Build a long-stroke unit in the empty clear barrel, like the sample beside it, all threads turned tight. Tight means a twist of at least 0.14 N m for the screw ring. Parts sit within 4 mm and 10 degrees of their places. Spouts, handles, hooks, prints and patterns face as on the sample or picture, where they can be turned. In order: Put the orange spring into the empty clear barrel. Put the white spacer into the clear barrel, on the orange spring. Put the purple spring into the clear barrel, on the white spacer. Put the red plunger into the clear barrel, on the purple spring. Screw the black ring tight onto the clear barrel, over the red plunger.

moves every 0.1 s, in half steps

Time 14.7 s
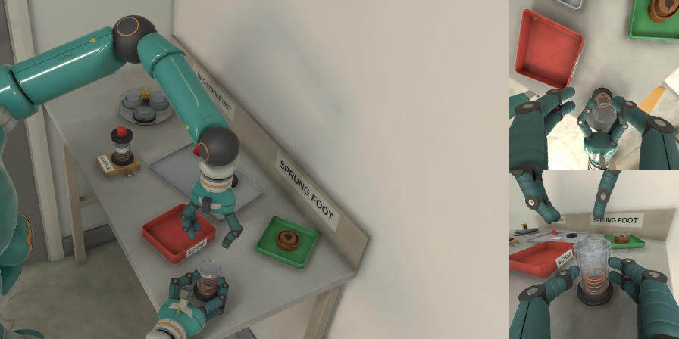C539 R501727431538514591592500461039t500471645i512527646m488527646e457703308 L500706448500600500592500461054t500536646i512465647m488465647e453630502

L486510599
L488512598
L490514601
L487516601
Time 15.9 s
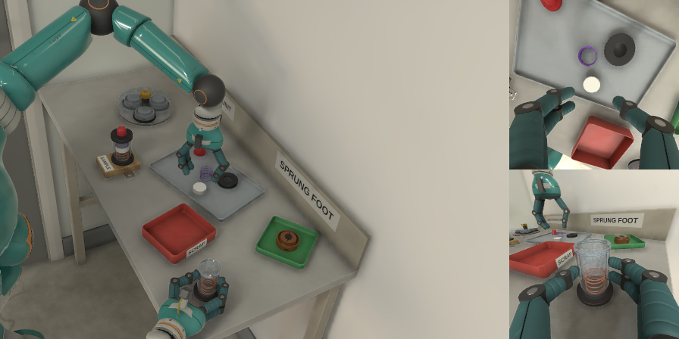C539 R501727431538514591592500461039t500471645i512527646m488527646e457703308 L492717508500600500593500462055t500536646i512464647m488464647e428636538

L501522509e501506502
L501514502e504506499
L499510498
hold
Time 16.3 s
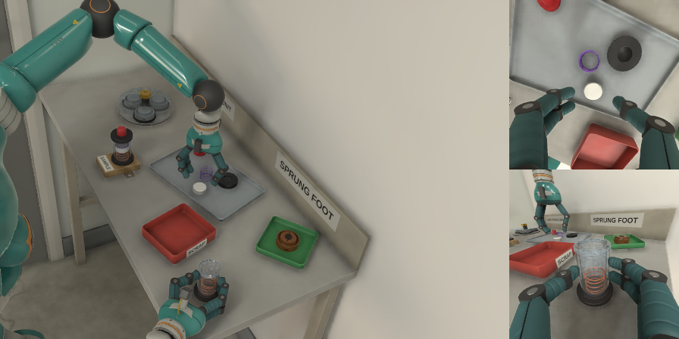C539 R501727431538514591592500461039t500471645i512527646m488527646e457703308 L492721509500600500593500462055t500536646i512464647m488464647e428638538

L500500500
hold
hold
L500514500t500495500i500505500m500505500
L500526500
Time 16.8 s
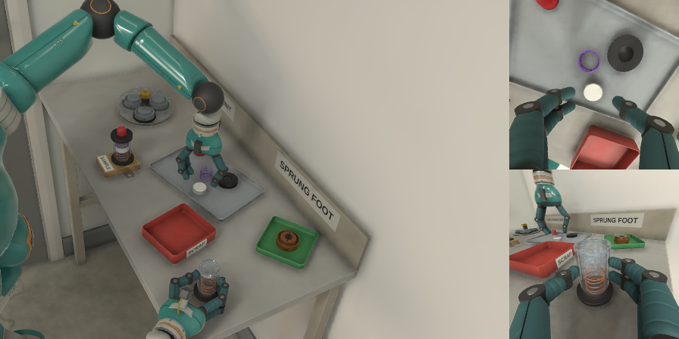C539 R501727431538514591592500461039t500471645i512527646m488527646e457703308 L492723509500600500593500462051t500534646i512466647m488466647e428638538

L500532500t500494500i500505500m500505500
L500532500t500494500i500505500m500505500
L498524501t500494500i500506500m500506500
L498514501t500494500i500506500m500506500
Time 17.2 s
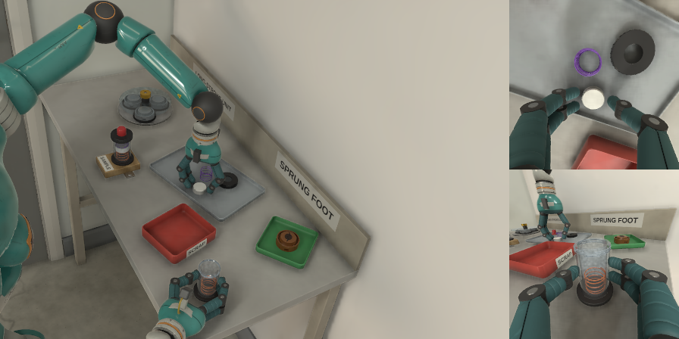C539 R501727431538514591592500461039t500471645i512527646m488527646e457703308 L492729509500600500593500462038t500527646i512472647m488472647e430641538

Lt500494500i500506500m500506500
Lt500494500i500506500m500506500
Lt500494500i500506500m500506500
Lt500494500i500506500m500506500
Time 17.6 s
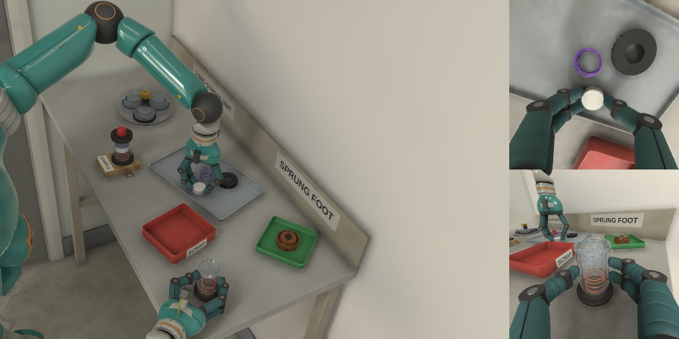C539 R501727431538514591592500461039t500471645i512527646m488527646e457703308 L492729509500600500593500462026t500521646i512478647m488478647e430641538

Lt500498499i500502499m500501499
Lt500495498i500504499m500503499
Lt500492497i500506498m500506498
Lt500490497i500508498m500507498
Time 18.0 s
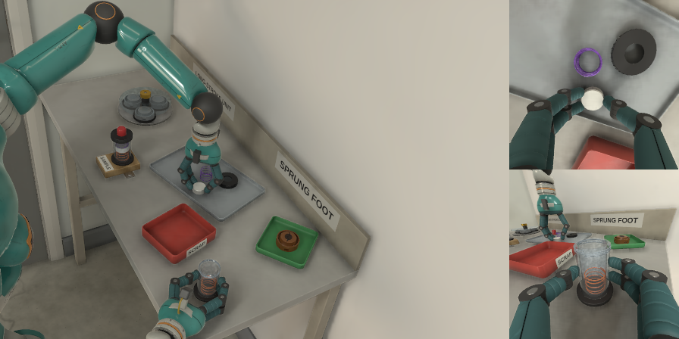C539 R501727431538514591592500461039t500471645i512527646m488527646e457703308 L492729509500600500593500462025t500520646i512478647m488479647e430641538

Lt500490497
Lm500507498
L500496500
L500478497
L502458493
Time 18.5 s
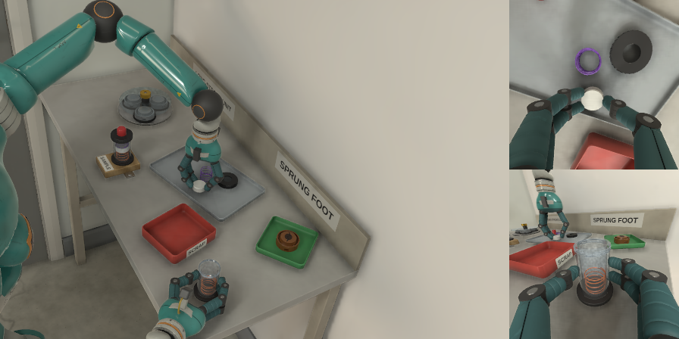C539 R501727431538514591592500461039t500471645i512527646m488527646e457703308 L492726509500600500593500462024t500520646i512478647m488479647e429640538

L504440472
L507434445e511466477
L510448419
L510470406
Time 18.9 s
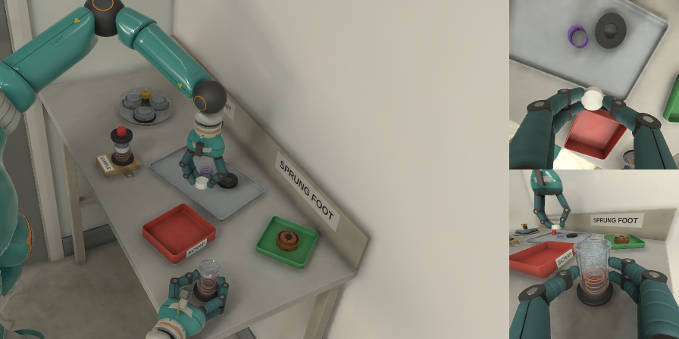C539 R500727431538514591592500461039t500471645i512527646m488527646e457703308 L494714495500600500593500462024t500520646i512478647m488479647e432635534

L512482397
L513482396
L513482396e547482436
L512482397e543482434
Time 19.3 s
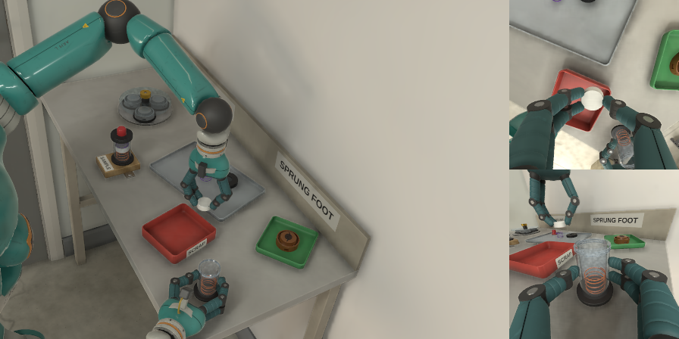C539 R501727431538514591592500461039t500471645i512527646m488527646e457703308 L497710473500600501592500462024t500520646i512478647m488479647e442631522

L512482397e541486431
L513482399500502500500
L513484396
L513486396
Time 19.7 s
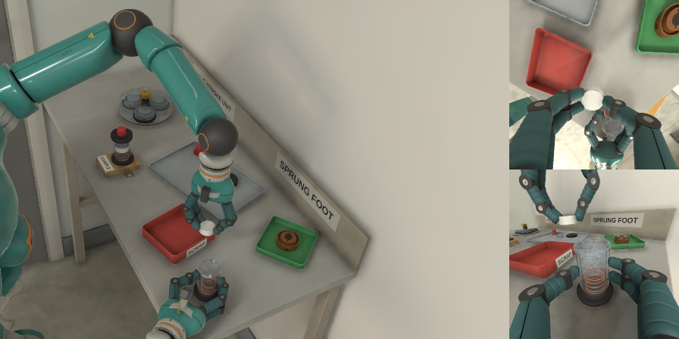C539 R501727431538514591592500461039t500471645i512527646m488527646e457703308 L500707451500600501592501461024t500520646i512478647m488479647e451629506

L514494401
L511500410
L508506432e516504444
L505510456
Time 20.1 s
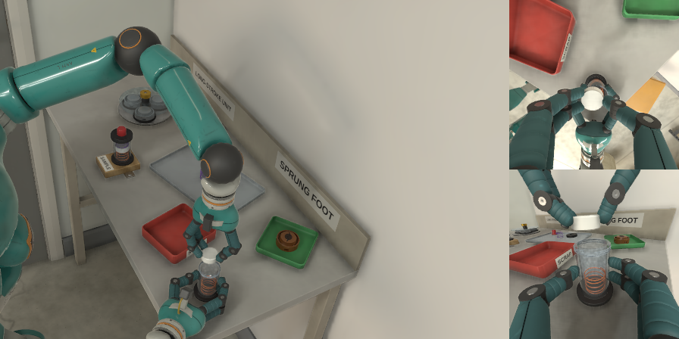C539 R501727431538514591592500461039t500471645i512527646m488527646e457703308 L502707433500600501592501461024t500520646i512478647m488479647e457631491

L502512479499500498500
L500514493
L500510500
L500506500
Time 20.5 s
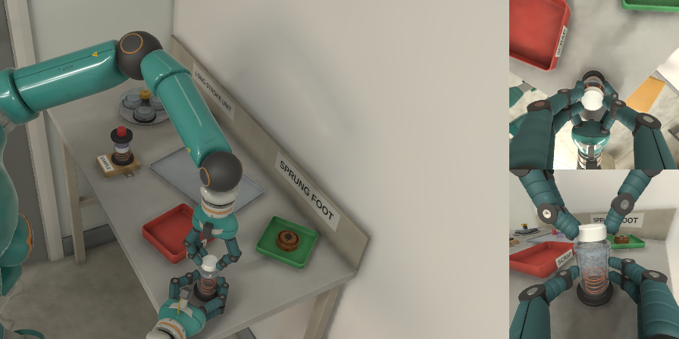C539 R501727431538514591592500461039t500471645i512527646m488527646e457703308 L502709432500600500592500461024t500520646i512478647m488479647e458632488

hold
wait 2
L500502500
L500504500
L500506500
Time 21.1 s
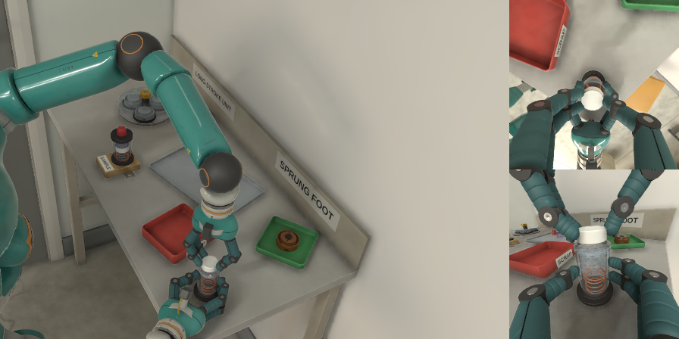C539 R501727431538514591592500461039t500471645i512527646m488527646e457703308 L502710432500600500592500461024t500520646i512478647m488479647e458632488

L500508500
L500508500
L500506500i500509497
hold
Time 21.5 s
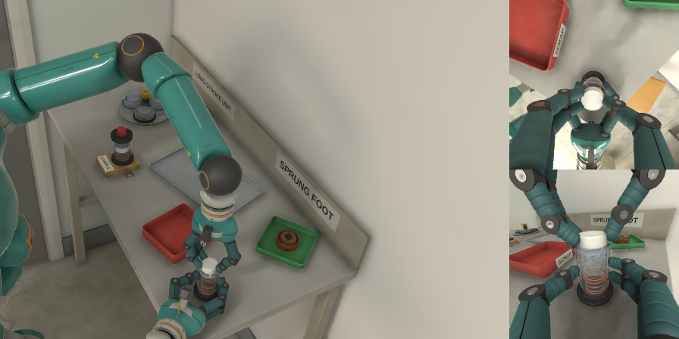C539 R501727431538514591592500461039t500471645i512527646m488527646e457703308 L502711432500600500592500461024t500520646i512478647m488479647e458633488

L500502500
hold
hold
Lt500495499i500504499m500504499
Lt500499500i500501500m500501500
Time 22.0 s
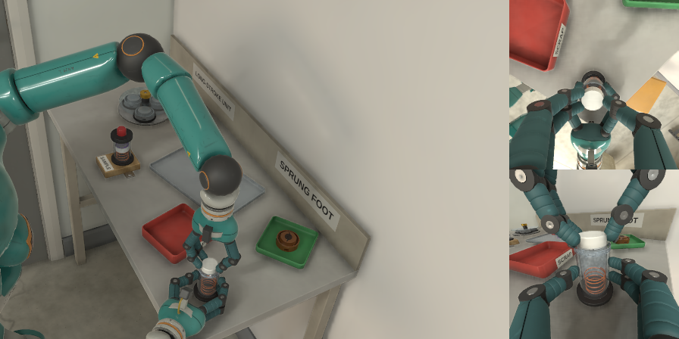C539 R501727431538514591592500461039t500471645i512527646m488527646e457703308 L502711432500600500592500461025t500521646i512479647m488479647e458633488

Lt500501500i500498500m500498500
Lt500502500i500497500m500497500
Lt500503499i500496500m500495500
L500502500t500509499i500491500m500491500
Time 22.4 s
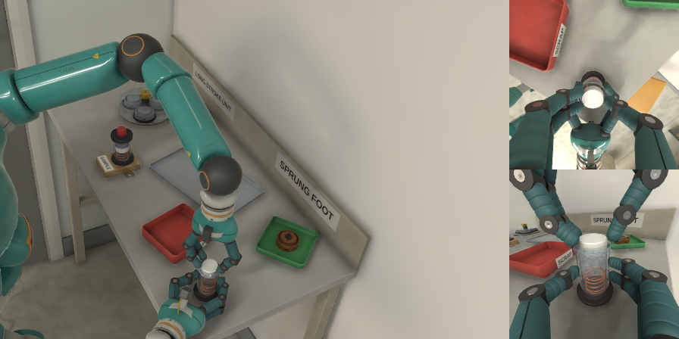C539 R500727431538514591592500461039t500471645i512527646m488527646e457703308 L502711432500600500592500461030t500524646i512476647m488476646e458633488

Lt500513499i500484500m500484500
Lm500488500
Lt500506500i500494500m500494500
Li500501500m500499500
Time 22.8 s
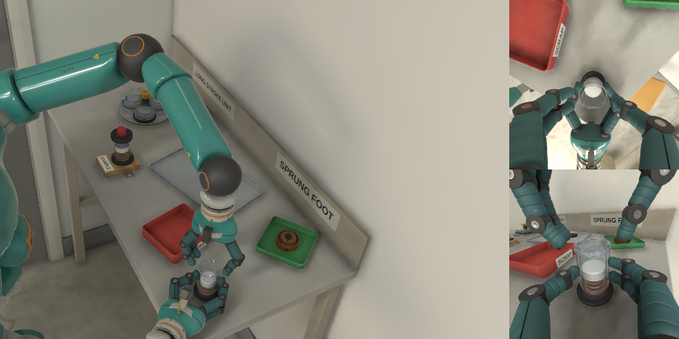C539 R501727431538514591592500461039t500471645i512527646m488527646e457703308 L502712432500600500592500461055t500535645i512463647m488464647e458633488

L500488503500502500500m500501500
L499470506500506500500i500502500
L498468528500510500500m500501500
L495480568500514500500
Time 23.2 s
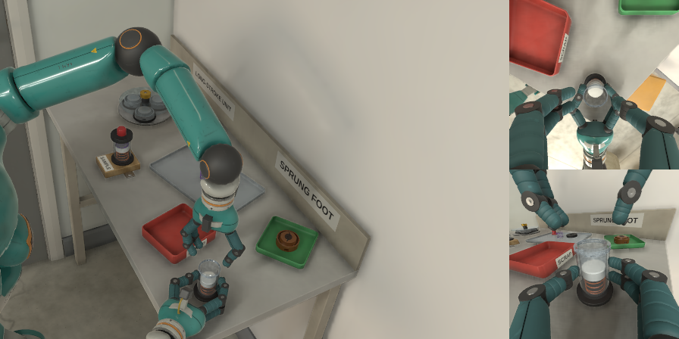C539 R501727431538514591592500461039t500471645i512527646m488527646e457703308 L502707436500600500590500456054t500536645i512465647m488465647e457631491

L494494596500516500500
L493502606498516501500e470496581
L492506605500516503500
L493506602501516502500
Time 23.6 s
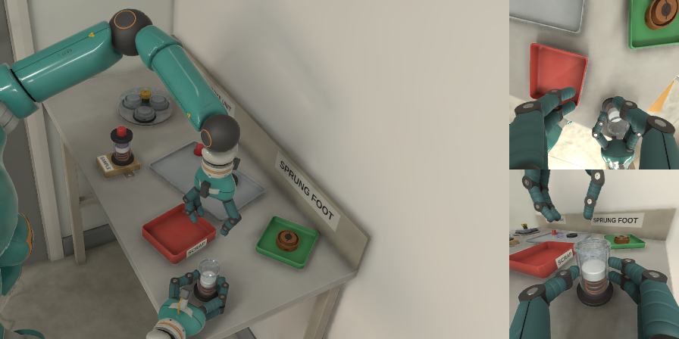C539 R501727431538514591592500461039t500471645i512527646m488527646e457703308 L500707458500600500584500445054t500536645i512465647m488465647e450630508

L493510602500516500500
L494510604500516500500
L492510605501516502500
L493510602501516502500e460510554
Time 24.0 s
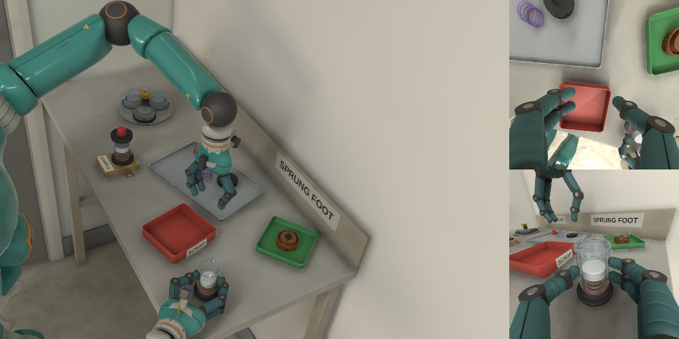C539 R501727431538514591592500461039t500471645i512527646m488527646e457703308 L498709481500600500577500436054t500536645i512465647m488465647e442633523

L493508602500516500500e456508552
L493508602500516500500e457512549
L492510605500516500500e459516545
L494510604502516499500e459514539
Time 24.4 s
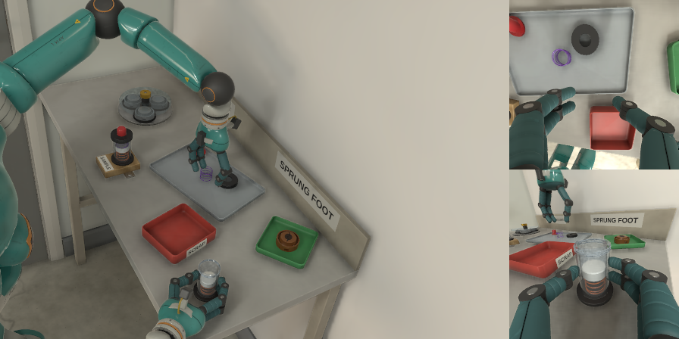C539 R501727431538514591592500461039t500471645i512527646m488527646e457703308 L496711503500600499568500427054t500536645i512465647m488465647e432636534

L495512598502516499500
L494516591500516500500
L495520571501514502500
L496526542501510502500
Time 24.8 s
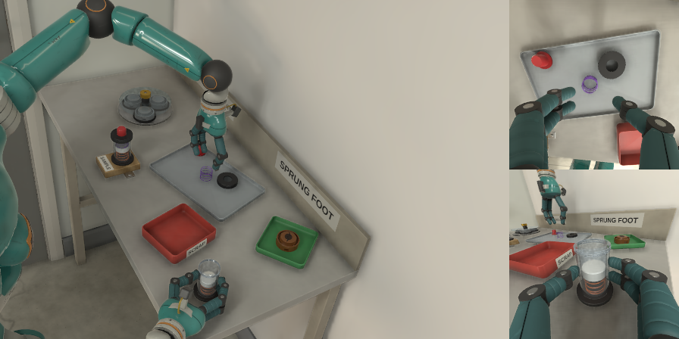C539 R501727431538514591592500461039t500471645i512527646m488527646e457703308 L495715521500600500560500420054t500536645i512465647m488465647e425640540

L499524518500506500500
L499518506
L501512502502502499500
L500508500
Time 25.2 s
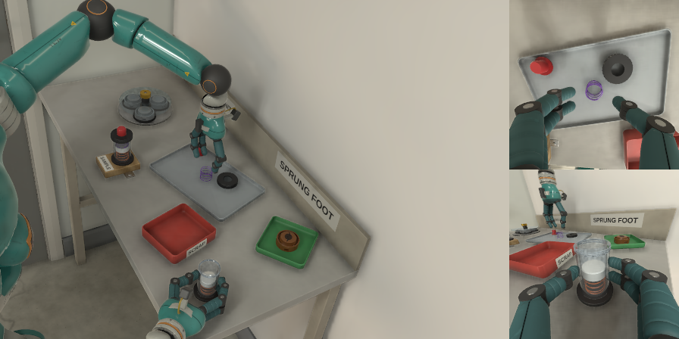C539 R501727431538514591592500461039t500471645i512527646m488527646e457703308 L495719522500600500558500418054t500536645i512465647m488465647e425641541

hold
hold
L500500500
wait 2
L499512498t500495500i500505500m500505500
L499526498
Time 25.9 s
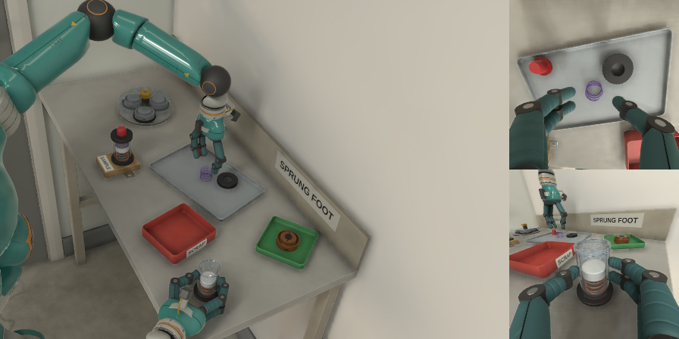C539 R501727431538514591592500461039t500471645i512527646m488527646e457703308 L495720522500600500558500418052t500535646i512466647m488466647e425642541

L499532498t500495500i500505500m500505500
L500530500t500495500i500505500m500505500
L500522500t500495500i500505500m500505500
L500512500t500495500i500506500m500505500
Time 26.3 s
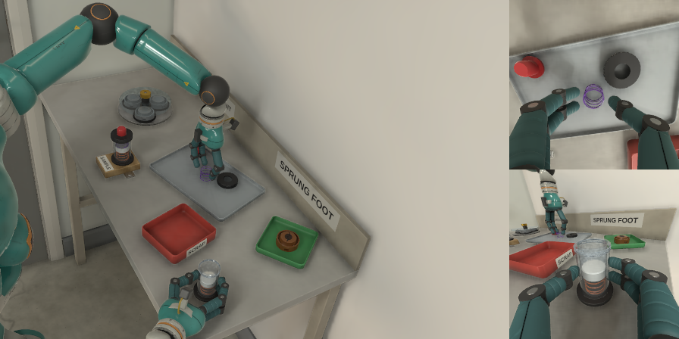C539 R501727431538514591592500461039t500471645i512527646m488527646e457703308 L495726522500600500558500418039t500528646i512472647m488472647e427644541

Lt500495500i500506500m500505500
L500502500t500495500i500506500m500505500
Lt500495500i500506500m500505500
Lt500495500i500506500m500505500
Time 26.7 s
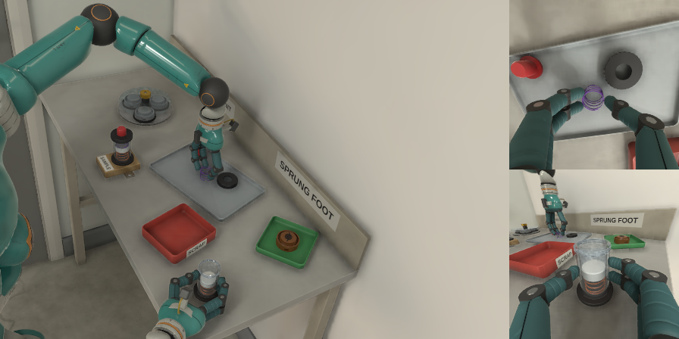C539 R501727431538514591592500461039t500471645i512527646m488527646e457703308 L495727522500600500558500418028t500523646i512478647m488477647e427644541

Lt500499500i500501500m500505500
Lm500505500
Lt500498499i500503499m500501500
Lt500493498i500506498m500502499
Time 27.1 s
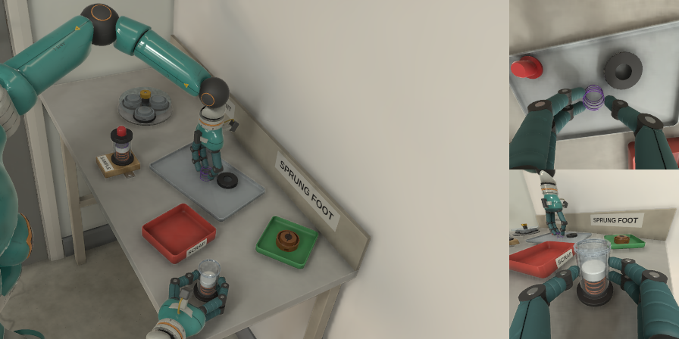C539 R501727431538514591592500461039t500471645i512527646m488527646e457703308 L495727522500600500558500418026t500523646i512479647m488481647e427644541

Lt500491497i500507498m500503498
Lm500504498
L500496500
L500478497500498500500t500493498i500507498
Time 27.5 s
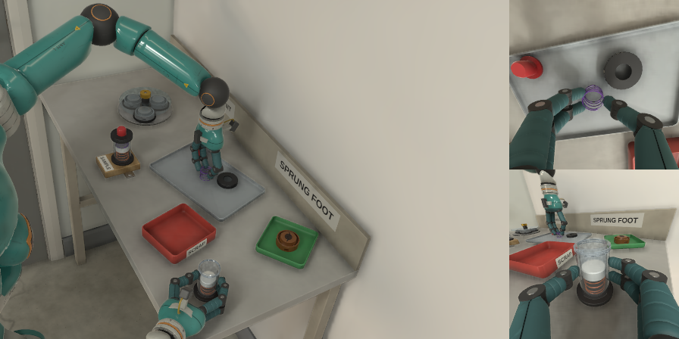C539 R501727431538514591592500461039t500471645i512527646m488527646e457703308 L495726522500600500558500418024t500521645i512480647m488481646e427644541

L500456493500494500500m500505499e495478496
L502440472500486500500e500470490
L504434445500482500500t500492498e507472485
L507452418500482500500i500508498e521474475
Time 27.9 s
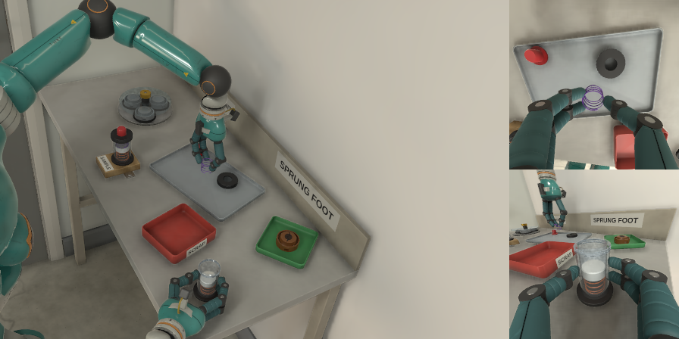C539 R500727431538514591592500461039t500471645i512527646m488527646e457703308 L495715516500600500565500424024t500521645i512480647m488481646e427639539

L508472402500484500500e534476465
L508482395500484500500
L508484395500484500500
L506484396498484501500
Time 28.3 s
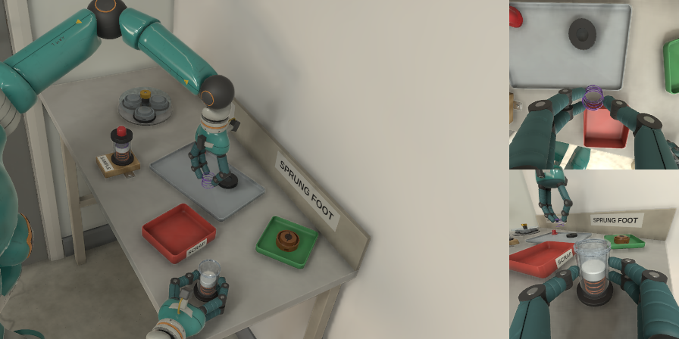C539 R501727431538514591592500461039t500471645i512527646m488527646e457703308 L497710494500600501574500432024t500521646i512480647m488481646e435635531

L508482395498484501500
L508484395500484500500t500491497m500506498e542480439
L508486395499484498500e538478437
L506484396499486498500i500509497
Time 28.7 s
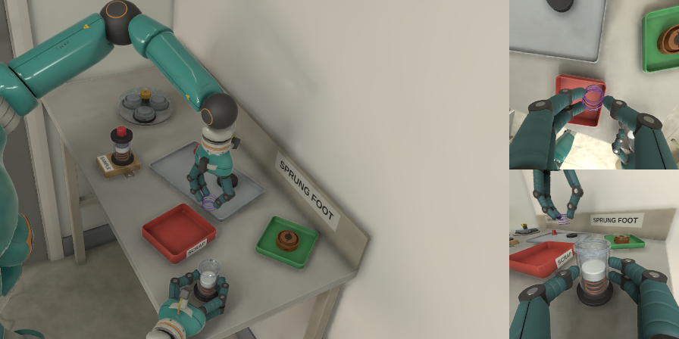C539 R501727431538514591592500461039t500471645i512527646m488527646e457703308 L499706471500600500581500442024t500521646i512480647m488481646e444631519

L508482395499486498500
L508488395500484500500
L508490395500484500500
L507494401500484500500
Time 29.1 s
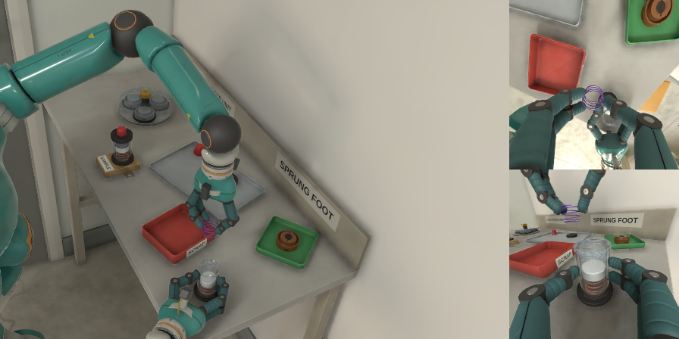C539 R501727431538514591592500461039t500471645i512527646m488527646e457703308 L501703448500600500587500451023t500521646i512480647m488481646e452629503

L506498409500486500500e522494422
L505504432499490498500
L503510456499492498500
L502514479
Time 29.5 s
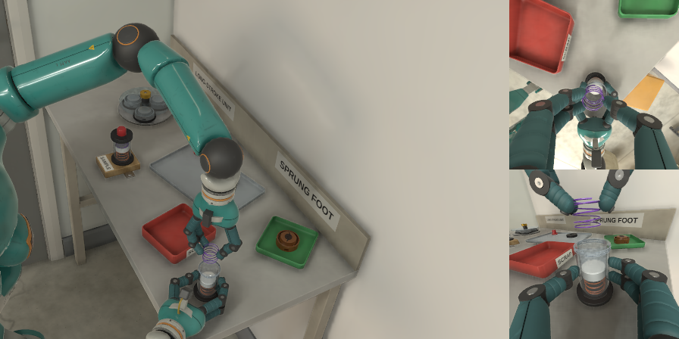C539 R501727431538514591592500461039t500471645i512527646m488527646e457703308 L502704433500600500591500459023t500521646i512480647m488481646e456629490

L501514492500496500500
L502510499
L500506500
hold
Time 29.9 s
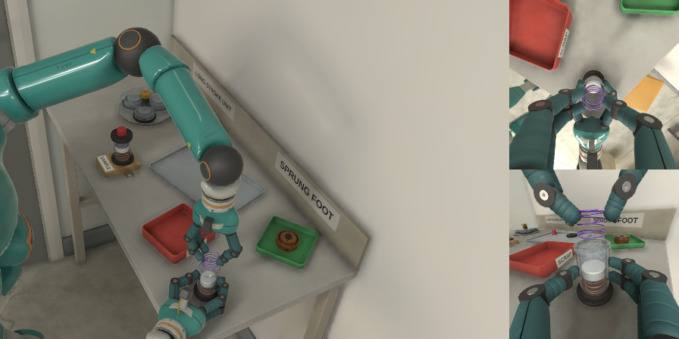C539 R501727431538514591592500461039t500471645i512527646m488527646e457703308 L502706432500600500592500461023t500521646i512480647m488481646e457630488

hold
hold
L499506498
L500510497
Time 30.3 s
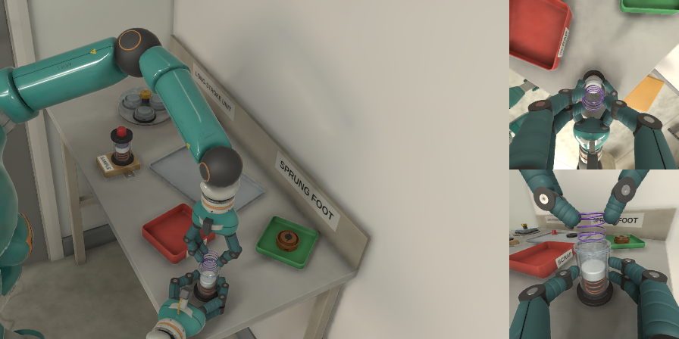C539 R501727431538514591592500461039t500471645i512527646m488527646e457703308 L502707432500600500592500461023t500521646i512480647m488481646e457630488

L500514497
L499514498
L499514498
L500510500
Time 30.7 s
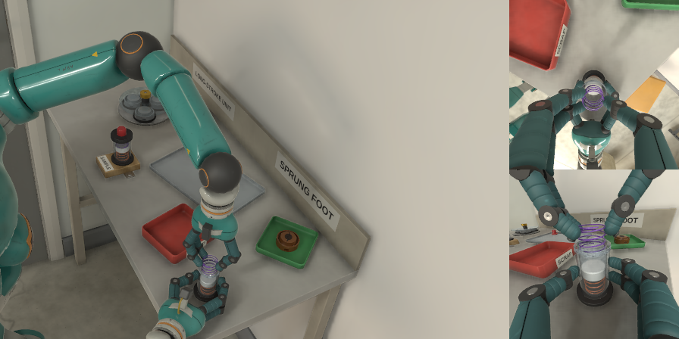C539 R501727431538514591592500461039t500471645i512527646m488527646e457703308 L502710431500600500592500461023t500521646i512480647m488481646e458632488

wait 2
L500500500
hold
Lt500493498i500506499m500504499
L500502500t500498499i500502499m500502499
L500504500t500501500i500499500m500499500
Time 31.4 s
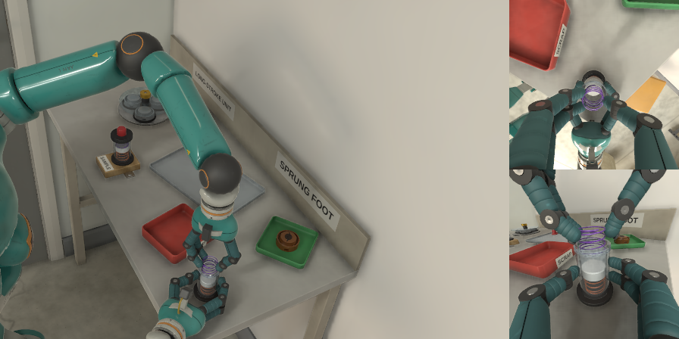C539 R501727431538514591592500461039t500471645i512527646m488527646e457703308 L502710431500600500592500461024t500521646i512479647m488481646e458632488

L500504500t500502500i500498500m500498500
L500504500t500503500i500497500m500496500
Lt500504500i500496500m500495500
L500496500t500508500i500492500m500492500
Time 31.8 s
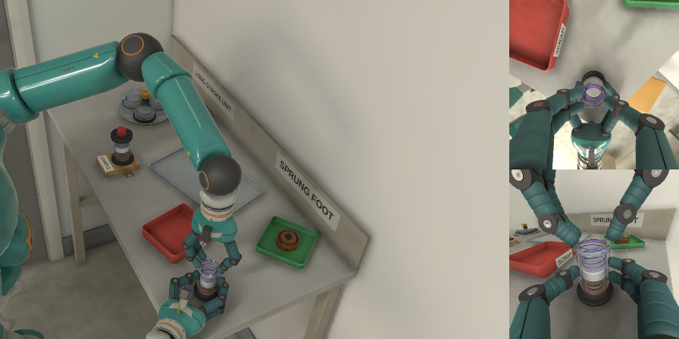C539 R501727431538514591592500461039t500471645i512527646m488527646e457703308 L502711431500600500592500461031t500525646i512477647m488477646e458633488

L499480508m500493500
L498466521
L495474554
L491490586
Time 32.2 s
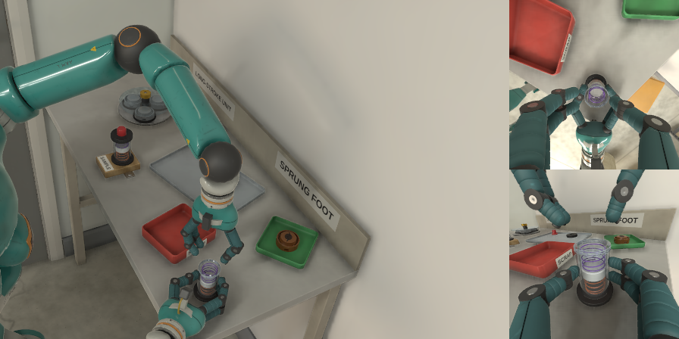C539 R501727431538514591592500461039t500471645i512527646m488527646e457703308 L501706437500600500592500461044t500531646i512470647m488471646e456630493

L489502604
L489504607
L489506604e461496576
L489506604
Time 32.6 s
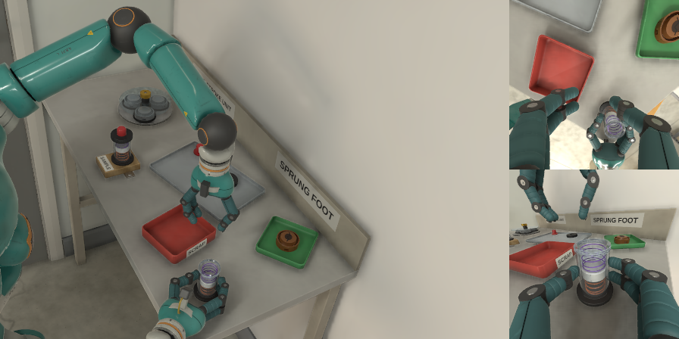C539 R501727431538514591592500461039t500471645i512527646m488527646e457703308 L499707460500600500592500461044t500531646i512470647m488470646e448629511

L489506604
L488508605501502502500
L489508604
L489508604
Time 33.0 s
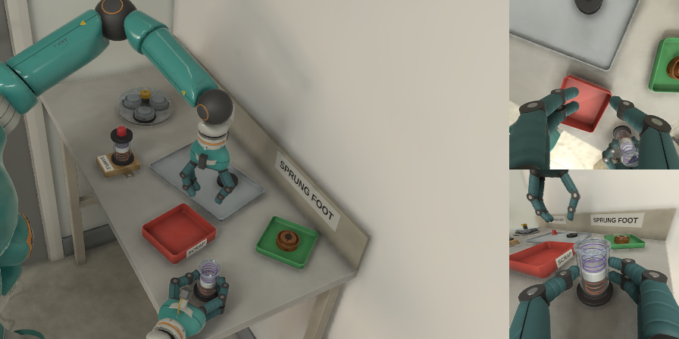C539 R501727431538514591592500461039t500471645i512527646m488527646e457703308 L496708482500600500592500460044t500531646i512470647m488470646e439632526

L489508604500500500500e453512551
L489508607e451506545
L489506604
L491506603
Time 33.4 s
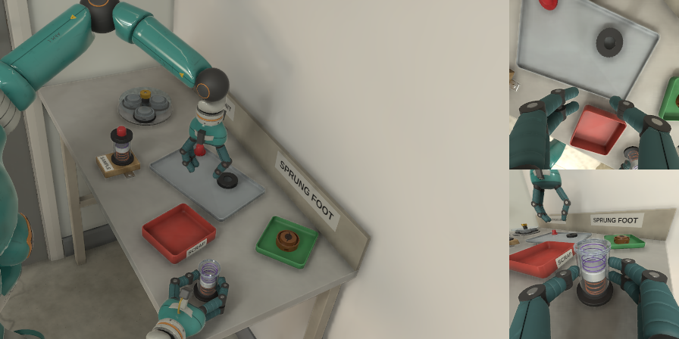C539 R501727431538514591592500461039t500471645i512527646m488527646e457703308 L494710505500600500592500460044t500531646i512470647m488470646e428634536

L489508604
L489506604
L489508604
L489508604
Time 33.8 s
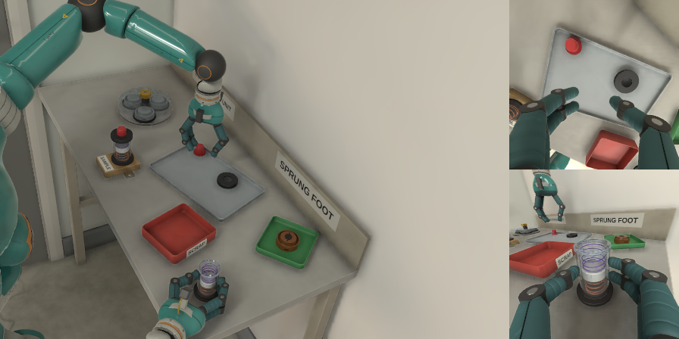C539 R501727431538514591592500461039t500471645i512527646m488527646e457703308 L491712528500600500592500460044t500531646i512470647m488470646e419638543

L490512599e478508514
L492516588
L495522561500502500500
L495526534
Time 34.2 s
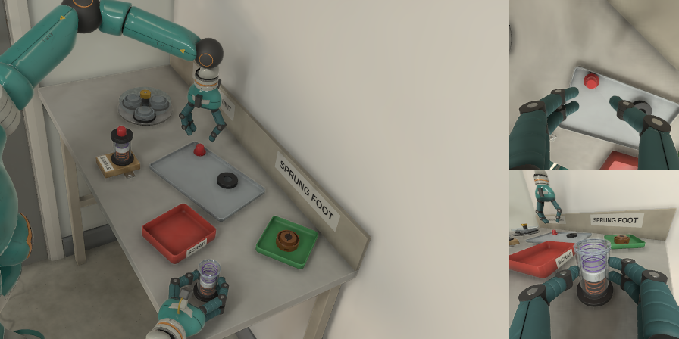C539 R501727431538514591592500461039t500471645i512527646m488527646e457703308 L489715546500600500591500459044t500531646i512470647m488470646e416641546

L498522514
L500516503
L502510499
L502506499
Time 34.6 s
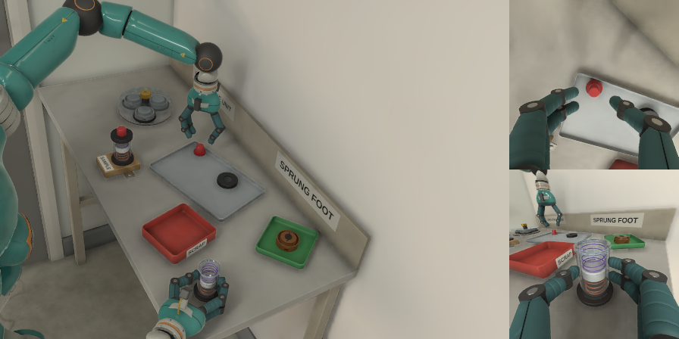C539 R501727431538514591592500461039t500471645i512527646m488527646e457703308 L489719548500600500591500459044t500531646i512470647m488470646e416642546

hold
hold
hold
L500512500t500495500i500506499m500505500
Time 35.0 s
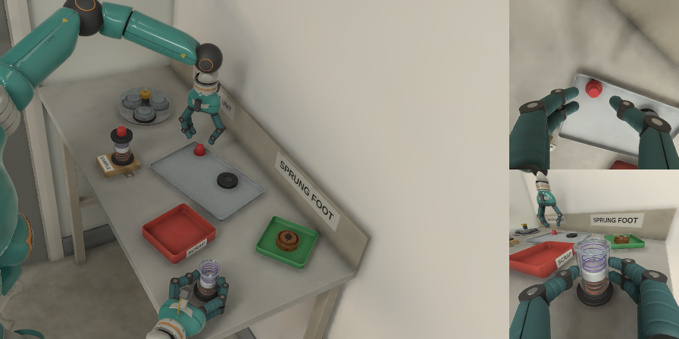C539 R501727431538514591592500461039t500471645i512527646m488527646e457703308 L489719548500600500591500459044t500531646i512470647m488470646e417642546

L502526499
L502532499t500495500i500506500
L500530500t500495500i500505500m500505500
L500522500t500495500i500505500m500505500
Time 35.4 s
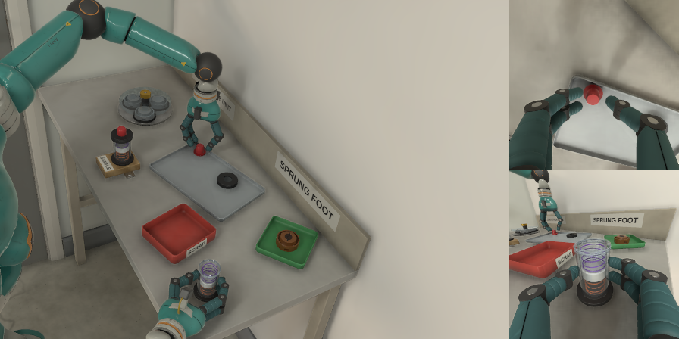C539 R501727431538514591592500461039t500471645i512527646m488527646e457703308 L489726548500600500591500459031t500525646i512477647m488476646e418644546

L500512500t500495500i500505500
Lt500495500i500505500m500505500
Lt500495500i500505500m500505500
L500500500t500495500i500505500
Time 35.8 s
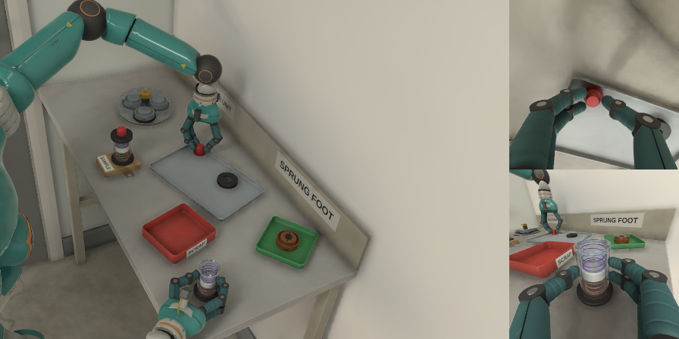C539 R501727431538514591592500461039t500471645i512527646m488527646e457703308 L489727548500600500591500459020t500519646i512482647m488482646e418645546

Lt500495500i500505500m500505500
Lt500495500i500505500m500505500
Lt500499500i500501500m500505500
Lt500497498i500502499m500501499
Lt500493497i500505498m500503498
